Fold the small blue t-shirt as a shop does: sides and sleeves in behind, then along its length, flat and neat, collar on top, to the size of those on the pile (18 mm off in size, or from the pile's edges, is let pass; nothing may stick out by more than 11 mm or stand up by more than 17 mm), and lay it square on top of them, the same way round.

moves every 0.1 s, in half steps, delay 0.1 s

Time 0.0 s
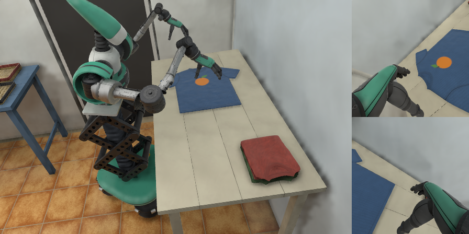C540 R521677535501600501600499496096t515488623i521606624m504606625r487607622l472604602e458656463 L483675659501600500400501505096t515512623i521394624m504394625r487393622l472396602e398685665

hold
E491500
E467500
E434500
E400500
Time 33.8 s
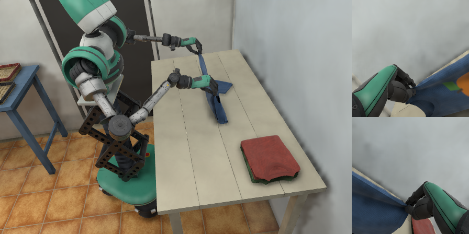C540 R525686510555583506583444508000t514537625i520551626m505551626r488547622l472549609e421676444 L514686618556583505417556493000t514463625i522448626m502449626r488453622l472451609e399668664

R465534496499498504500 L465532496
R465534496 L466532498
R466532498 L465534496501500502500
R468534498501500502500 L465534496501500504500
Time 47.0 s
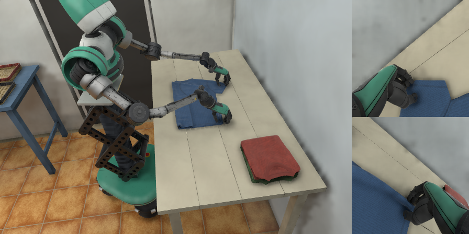C540 R536734512501600501600499510028t515525625i521569625m504569625r487567622l472570609e437678467 L550734598503600500400503491025t515474624i521434625m504435626r487436622l472432609e443678621

R497504499t500505500i500496500m500496500r500494500l501494500 Lt500496500i500505500m500506500r500506500l500505500
Ri500496500m500496500r500494500l500494500 Lt500495500i500505500m500506500r500506500l500505500
R498504501t500503500i500496500m500496500r501494499l500495500 Lt500495500i500505500m500506500r500506499l500505500
R496504501t500505500i500496500m500495500r501494499l500495500 Lt500495500i500505500m500506500r500506499l500505500
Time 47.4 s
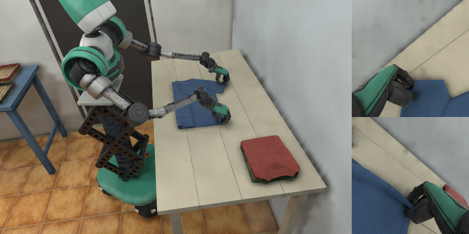C540 R535734511501600501600499510019t515530625i521564625m504563625r487559622l473563609e436679467 L550734598503600500400503491015t515470624i521440625m504442626r487444622l472439609e443678621

R496504499t500505500i500496500m500495500r500494500l500494500 Lt501494500i500505500m500506500r500506500l500505500
Rt501505500i500496500m500495500l500494500 Lt501494500i500505500m500506500r500505500l500505500
R497504499t501506500i500496500m500495500r500495500l500494500 Lt500493500i500505500m500506500l500505500
Rt500506500i500496500m500495500r500495500l500494500 Lt500493499i500505499m500504499l501506500
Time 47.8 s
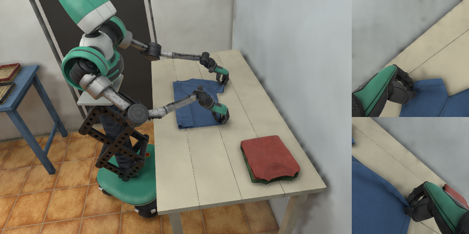C540 R534734511501600501600499510009t515534625i521559625m504558625r487552622l472556609e436679466 L550734597503600500400503491003t515465625i521446626m504449626r487451622l472445609e443678621

R500504500t500506500i500495500m500495500l500495500 Lt500492499i500506499
Rt500507500i500495500m500495500 Lt501494499i500502500
Rt500508499i500494500m500494500 Lt502484494i499507497m500505497
Rt500504499i500493499m500494499 Lt503472488i498514494m501508496
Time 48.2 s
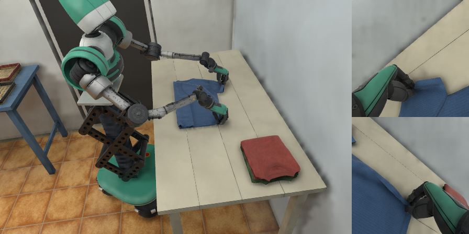C540 R534734511501600501600499510001t515538626i521555626m504553626r487547622l472549610e436679466 L550734597503600500400503491000t515463626i521449626m504451626r487453621l473451609e443678621

Rt500505498m500497499 Lt504465483i498518492m501510495
Rt501518494i499491496m501495497
Rt503530489i498486494m501493496
Rt504538482i498482491m501490494
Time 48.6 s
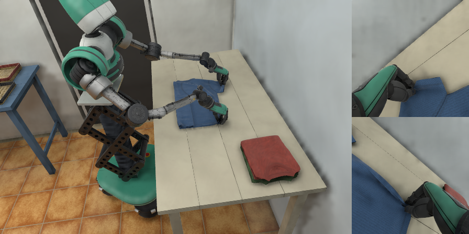C540 R534734511501600501600499510000t515537626i522552626m504550626r487547622l472549610e436679466 L550734597503600500400503491000t514460625i522448626m502453625r487453621l473451609e443678621

Li497519491
Rt504536483
Rt505535483
Rm503490495
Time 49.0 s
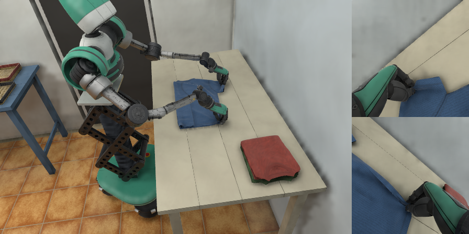C540 R534734511501600501600499510000t514541625i519554626m502550626r487547622l472549610e436679466 L550734597503600500400503491000t514459624i521448626m502453625r487453621l473451609e443678621

Ri500479491
L501502502
R500502500 L501498502
R500498500 L499490503501500502500
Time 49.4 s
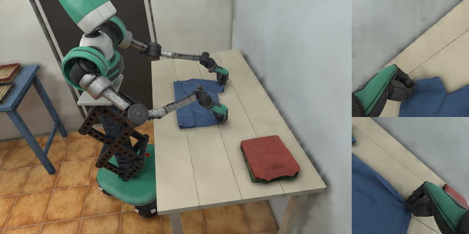C540 R534734511501600501600499510000t515541625i520554626m505551626r487547622l472549610e436679466 L550734597503600500400503491000t514459624i521448626m502453625r487453621l473451609e443678621

R500492500 L498478501499500503500
R500486500 L496466501499500503500e503490516
R500482500 L494458502
R497482499 L490456501501500502500
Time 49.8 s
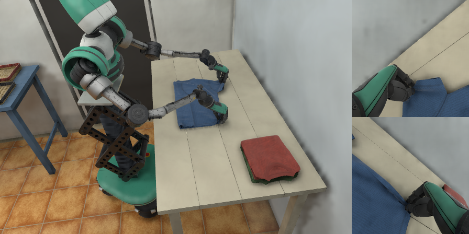C540 R534733511501600501600499510000t515541625i520554626m505551626r487547622l472549610e436679466 L549729598502600500400502491000t514459624i521448626m502453625r487453621l473451609e443678623

R497482499 L487456500
R496482499 L484456501
R494482500501500497500 L479456500499500498500
R492482501501500496500e495496483 L475456502499500496500
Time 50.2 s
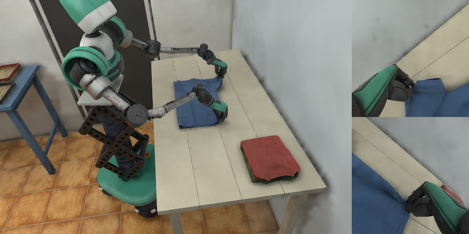C540 R533729511501600501600499510000t515541625i520554626m505551626r487547622l472549610e436678464 L546720598502600500400502491000t514459624i521448626m502453625r487453621l473451609e442677627

R490484501501500496500 L473458500501500496500
R488486502501500496500 L470460499
R488488502 L466466498501500497500
R487488500501500496500 L466470500501500496500
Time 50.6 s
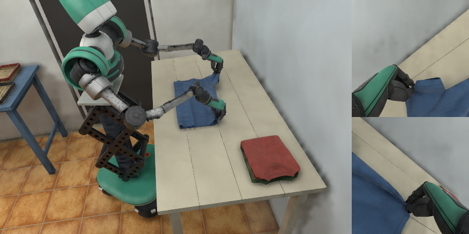C540 R531726512505600501599495510000t515541625i520554626m505551626r487547622l472549610e434678461 L540711598504600501400504491000t514459624i521448626m502453625r487453621l473451609e439677632

R487490500500500494500 L465474501500500494500
R485490500499500492500 L462476499500500494500
R485488500501500491500 L458478499499500492500
R485490500501500491500 L456480499499500492500
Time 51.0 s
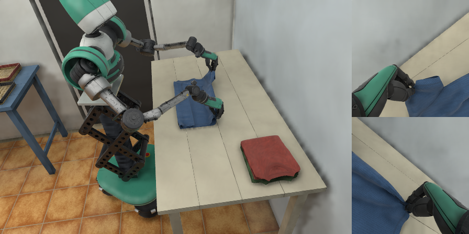C540 R529723512510599502599490510000t515541625i520554626m505551626r487547622l472549610e430679458 L532705598511599501401511491000t514459624i521448626m502453625r487453621l473451609e431679639

R485492499502500493500 L455482497500500494500
R485494499500500494500 L457484497502500493500e471498528
R485496500500500494500 L460488498502500493500e473496527
R489496499500500494500 L466494498501500496500
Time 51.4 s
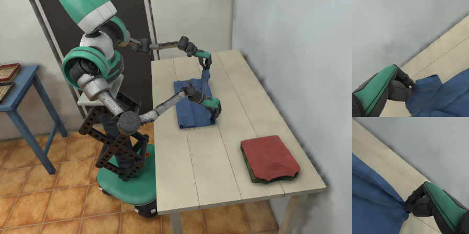C540 R526722511515599502598485509000t515541625i520554626m505551626r487547622l472549610e428680455 L524702597516599502402516491000t514459624i521448626m502453625r487453621l473451609e426679644

R492498501 L477496499499500498500
R496498499 L487496500
hold
hold
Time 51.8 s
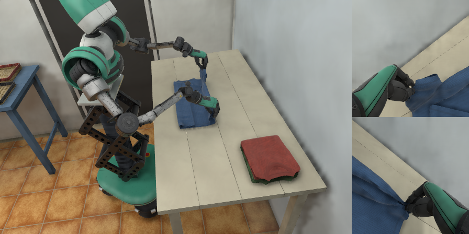C540 R525721511517599502598483509000t515541625i520554626m505551626r487547622l472549610e426681454 L520702597517598502402517491000t514459624i521448626m502453625r487453621l473451609e423679647

L500500500
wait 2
R500500500499500498500
R500498500 L500498500
R498496501 L498496501
R498490501 L498490501
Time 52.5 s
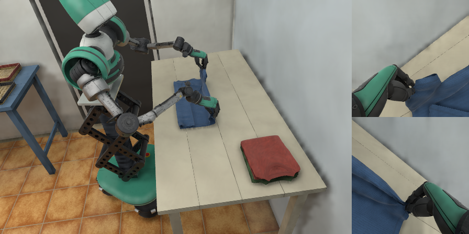C540 R525721511518598502598482509000t515541625i520554626m505551626r487547622l472549610e426681454 L520702597517599502402517491000t514459624i521448626m502453625r487453621l473451609e423679647

R496484501 L496486501
R494482500 L496484501
R494482500 L496484501
R494480500 L496482499
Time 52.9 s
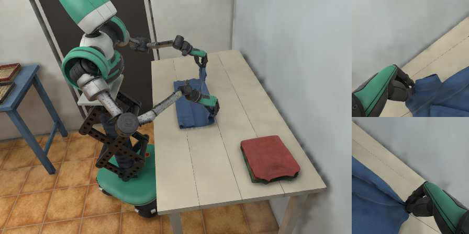C540 R524719512518598502598482509000t515541625i520554626m505551626r487547622l472549610e426680453 L519699597517598502402517491000t514459624i521448626m502453625r487453621l473451609e423679647

R496480499 L494482500
R496480501 L494484502
R496480501 L497484503
R494480502 L496482501
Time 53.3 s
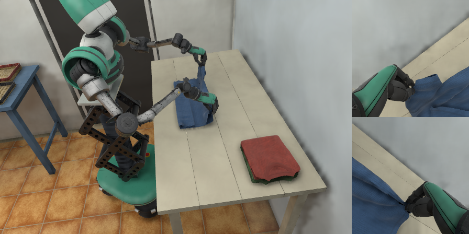C540 R523715512518598502598482509000t515541625i520554626m505551626r487547622l472549610e426680452 L518696597517598502402517491000t514459624i521448626m502453625r487453621l473451609e423678648

R494482502 L496482501
R496484501 L496484499
R496488499 L496488501
R497492499 L498492501
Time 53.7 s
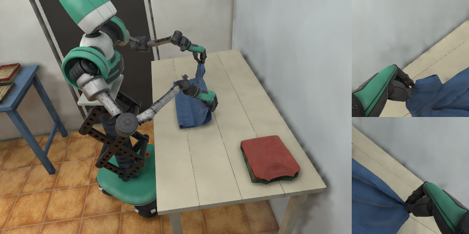C540 R522711512518598502598482509000t515541625i520554626m505551626r487547622l472549610e426679452 L517692598517598502402517491000t514459624i521448626m502453625r487453621l473451609e424677648

R498496501
hold
hold
hold
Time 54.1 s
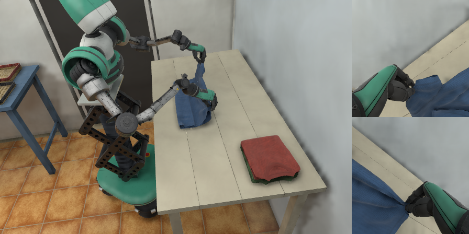C540 R522710512518598502598482509000t515541625i520554626m505551626r487547622l472549610e426679451 L517692598517599502402517491000t514459624i521448626m502453625r487453621l473451609e424677648

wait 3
R502500499
R504504499 L501500502
R506508498 L502502506
R508512498 L501502508
R512516498 L501502508
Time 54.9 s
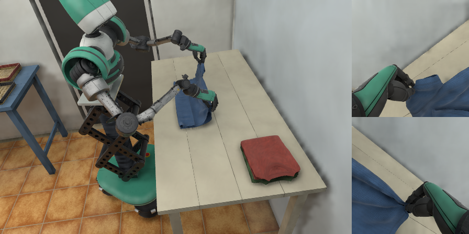C540 R523711512518598502598482509000t515541625i520554626m505551626r487547622l472549610e426679452 L517692598517599502402517491000t514459624i521448626m502453625r487453621l473451609e424677648

R512518498 L501504508
R512518498 L501508510
R507518496 L501510508
R503518497501500497500 L497510505501500497500
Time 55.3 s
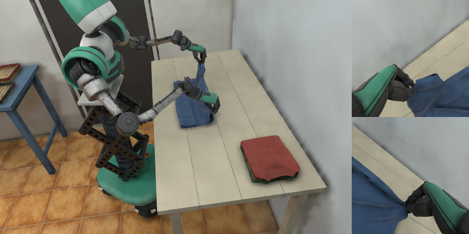C540 R525715511518598502598482509000t515541625i520554626m505551626r487547622l472549610e427680453 L518693600517599502402517491000t514459624i521448626m502453625r487453621l473451609e423676649

R499518498 L492512502501500496500
R497516499501500496500 L485516499501500496500
R496514499500500494500 L479520498500500494500
R493514498500500494500 L472522498500500494500
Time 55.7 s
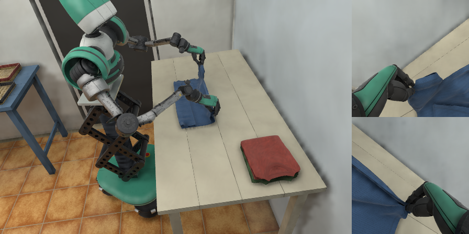C540 R525719511520598503598480509000t515541625i520554626m505551626r487547622l472549610e426681453 L516696600520598502402520491000t514459624i521448626m502453625r487453621l473451609e420677651

R491514499500500494500e489502491 L468524500500500494500
R491512499500500494500 L466524500501500496500
R491510499500500494500 L468522498501500496500
R491510499501500496500 L470522497501500496500
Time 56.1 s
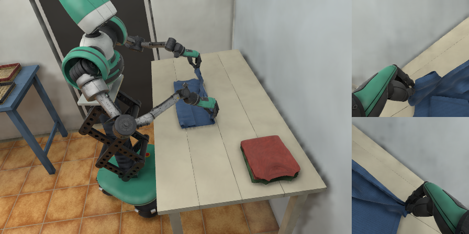C540 R524722511525597503596475509000t515541625i520554626m505551626r487547622l472549610e422682452 L509702600524597502403525491000t514459624i521448626m502453625r487453621l473451609e411678654

R491508499501500496500 L470524497501500496500
R489506499501500496500 L468524498501500496500
R487508500501500496500 L466524498501500496500
R489506499500500494500 L465524496501500496500
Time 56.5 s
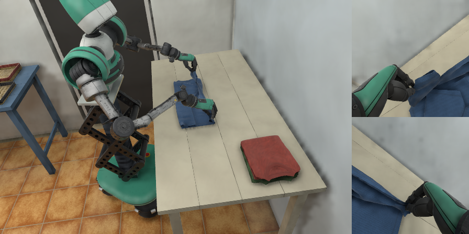C540 R522723511527596503596472509000t515541625i520554626m505551626r487547622l472549610e420683451 L503706600527596503404528491000t514459624i521448626m502453625r487453621l473451609e406678656

R489506499 L468524498501500496500e473492513
R489508499501500496500 L472524496501500496500
R489508499 L474526498499500496500
R489508499501500496500 L474528498499500496500
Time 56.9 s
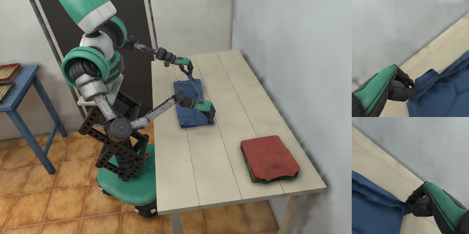C540 R520725511531595504595469509000t515541625i520554626m505551626r487547622l472549610e417684450 L497711599531595503405531491000t514459624i521448626m502453625r487453621l473451609e400677658

R489506499 L477528499
R491508499499500496500 L479526498501500497500
R491508497 L480524498501500497500
R493506498499500498500 L485522499
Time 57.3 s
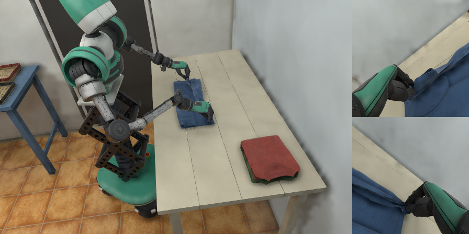C540 R518726510533594503594467509000t515541625i520554626m505551626r487547622l472549610e415685450 L492717599533594503406533491000t514459624i521448626m502453625r487453621l473451609e396677659

R496504499 L489518499499500498500
R496504499 L492512501
R496502499502500499500 L494508500
hold
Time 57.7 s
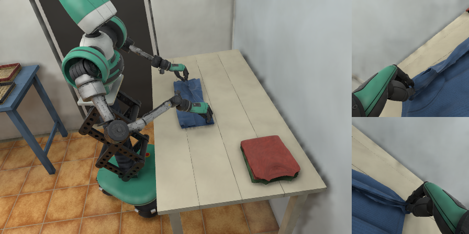C540 R517727510534594504594466509000t515541625i520554626m505551626r487547622l472549610e413686449 L490721598534594503406534491000t514459624i521448626m502453625r487453621l473451609e393678658

R500500500
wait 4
R500500500 L502502499
R502502499 L502506499
R503504501 L502510499
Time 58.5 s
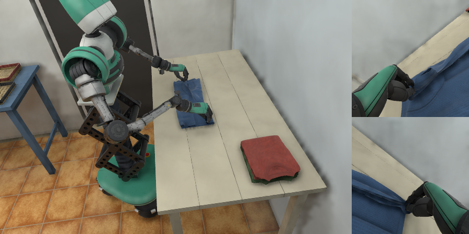C540 R517728510534594504593466509000t515541625i520554626m505551626r487547622l472549610e413686449 L490721598534594503406534491000t514459624i521448626m502453625r487453621l473451609e393678658

R503504501 L503512497
R503506501 L503514497
R503506501 L503514497
R503506501 L503514497
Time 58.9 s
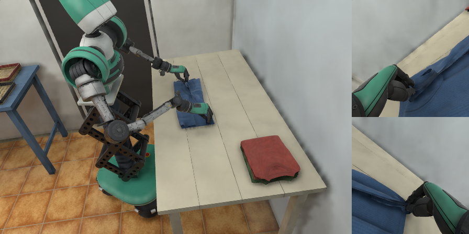C540 R517729510534594504594466509000t515541625i520554626m505551626r487547622l472549610e413686450 L491724598534594503406534491000t514459624i521448626m502453625r487453621l473451609e393679657

R503506501 L505512496
R503506501 L506512498
R503504503 L504512499
R501504504 L501512497
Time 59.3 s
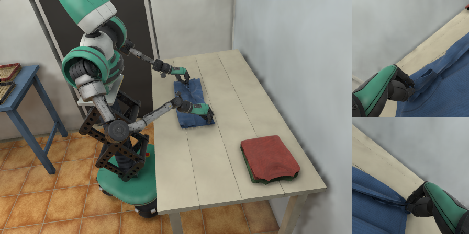C540 R518730511534594504594466509000t515541625i520554626m505551626r487547622l472549610e413687451 L492726597534594503406534491000t514459624i521448626m502453625r487453621l473451609e393681655

R501502502 L501508497
R500502500 L502504499
hold
hold
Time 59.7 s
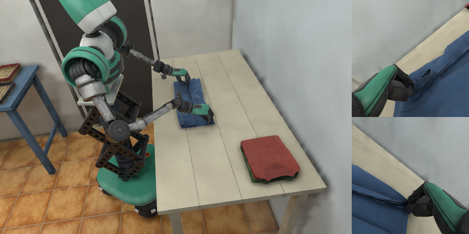C540 R518731511534594504594466509000t515541625i520554626m505551626r487547622l472549610e414687451 L492728597534594503406534491000t514459624i521448626m502453625r487453621l473451609e393682654

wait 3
R497500499 L494500500
R496500499 L489500499
R496498499 L489500499
R496498499 L489498499
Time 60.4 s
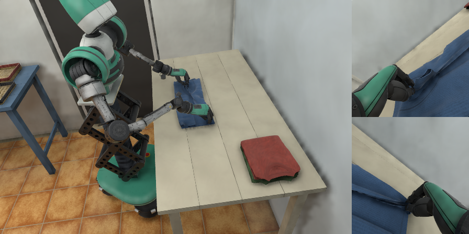C540 R518731511534594504594466509000t515541625i520554626m505551626r487547622l472549610e413687451 L491728597534594503406534491000t514459624i521448626m502453625r487453621l473451609e392682655

R496500499 L489500499
R494500500 L489500499
hold
hold
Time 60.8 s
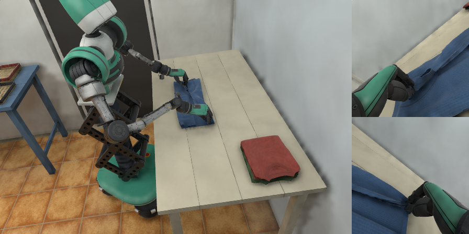C540 R517731511534594504593466509000t515541625i520554626m505551626r487547622l472549610e413687451 L489728597534594503406534491000t514459624i521448626m502453625r487453621l473451609e391681655

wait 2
L498500501t505469485i498519491
R498498501499500503500t503523490i500488495m500497497r500506501l499506501 L496498499501500502500t504480491i499510495m502502497r500494501l498494501
R496498499t501500497i501507500m499511500r499515501l498515501 L494496500t502502498i500494499m501488500r499487501l497483501
R494498500499500504500t500482500i500516499m499515500r500523500l499522501 L494496500499500504500t501518500i500485500m501482500r500478501l500481500e506492506
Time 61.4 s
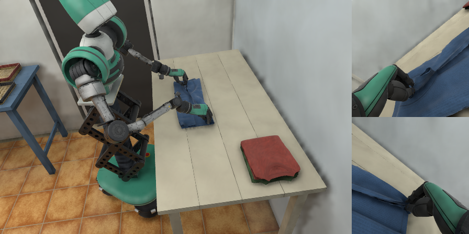C540 R516730511533594504594467509000t515541625i522554626m505552626r487550622l471552610e413687451 L488728597533594503406533491000t514458624i522446626m503451625r487450622l472448610e390681655

R493498498499500504500t500478500i499517499m500519500l501518499 L494498500499500504500t500522501i499483499m501479501r500485500l501485500e507492508
R494496500499500504500i499513499m500512499r501510499 L494496500499500504500i499486499m501485500r501492499l501493499
R494498500499500504500t500493499i500505499r500504499l502505499 L494496500499500504500t500507501i500494500m501493500r501495499l501493499
R494496500499500504500t500499500i500501500 L496496499499500504500t500501500
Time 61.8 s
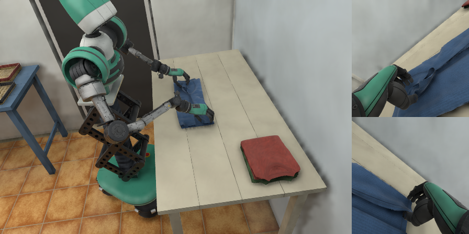C540 R515730511530595503595469509035t515521625i521572625m504571625r487571622l472573610e413687450 L487728597530595503405531491034t515478624i521429625m504429625r487432622l472430610e391680657

R495498497499500504500t500501500r500501500 L496498499501500504500
R496498499 L496498499501500504500l500499500
Lr500499500
hold
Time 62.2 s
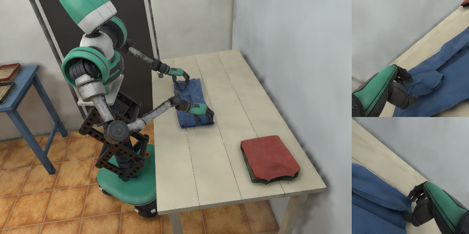C540 R514730511528596503595472509035t515522624i521572625m504572625r487572622l473574610e413686449 L486727596528596503404528491035t515478624i521428626m504428625r488428622l473426609e392679657

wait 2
R500500500501500502500 L498500501
R497500499 L496500499499500503500
R496498499499500503500 L493502498498500507500
R493498498499500504500 L491502499499500509500
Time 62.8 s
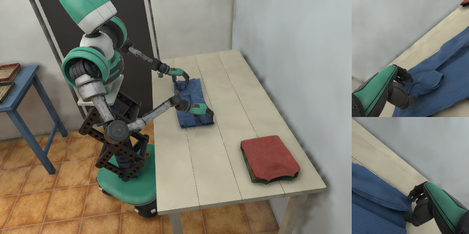C540 R513730510527596503596473509035t515522624i521572625m504572625r487572622l473574610e413686449 L485727596526596502404527491035t515478624i521428626m504428625r488428622l472426609e392679657

R493498498500500506500 L487502498499500511500
R491498499500500506500 L483502499499500511500
R491498499500500506500 L483502499500500513500
R491498497500500506500 L480502498498500513500
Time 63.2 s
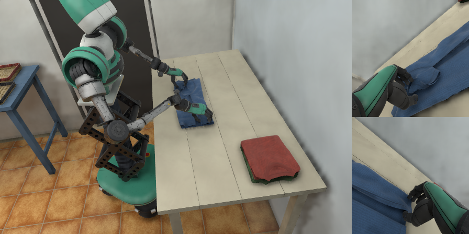C540 R512730510523597503597477509035t515522624i521572625m504572625r487572622l473574610e414685448 L482728596519598502402519491035t515478624i521428626m504428625r488428622l472426609e392678658

R492498496498500507500 L480502498498500513500
R495496497498500507500 L480502498500500513500
R495494497500500506500 L479502498499500511500
R495492497500500506500 L479502498499500509500
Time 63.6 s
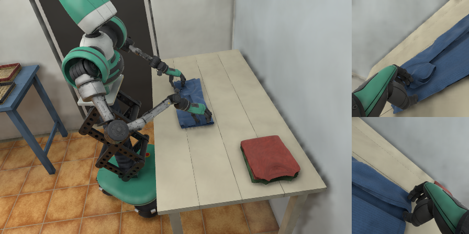C540 R510729510519598502598481509035t515522624i521572625m504572625r487572622l473574610e414684448 L478729595510600501401510491035t515478624i521428626m504428625r488428622l472426609e393678659

R494490495500500506500 L477502499501500508500
R495488497499500504500 L476502497501500508500
R497486497499500504500 L474502498499500509500
R497482497499500504500 L477500499499500509500
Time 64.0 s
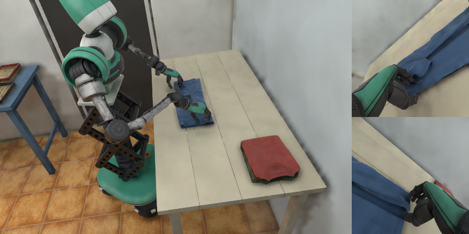C540 R509727509515599502598485509035t515522624i521572625m504572625r487572622l473574610e415683447 L472729595504600500401504491035t515478624i521428626m504428625r488428622l472426609e392676659

R497480497499500504500e510484491 L479498498501500508500
R499480496499500504500e510484493 L478496496499500509500
R501480496499500504500e509490495 L476494497499500509500
R501482496499500504500 L479490498499500509500
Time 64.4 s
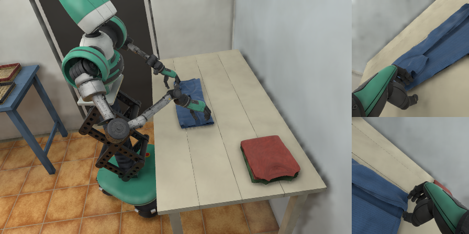C540 R508723508512599501599488509035t515522624i521572625m504572625r487572622l473574610e416681446 L468729595498600500400498491035t515478624i521428626m504428625r488428622l472426609e391675660

R501480497501500504500 L487486500499500509500
R503478497501500504500 L497482503499500509500
R505480496 L501476508501500508500
R506480498499500503500 L502474512501500508500
